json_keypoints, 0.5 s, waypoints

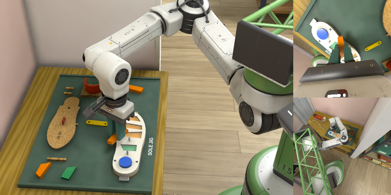R 563 -317 86, 0 0 -100, 21 -98 0, 17. Base. Camera 1080 375 939, -52 -57 -64, -73 68 -1
{"arm": {"points": [562.0, -317.1, 206.0, 558.8, -299.4, 85.9, 566.4, -335.1, 86.0]}, "base": [0.0, 0.0, 0.000]}

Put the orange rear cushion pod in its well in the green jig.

{"arm": {"points": [518.0, -321.5, 205.7, 527.6, -305.9, 85.8, 510.7, -337.6, 85.7]}, "base": [0.3, 0.0, 0.000]}
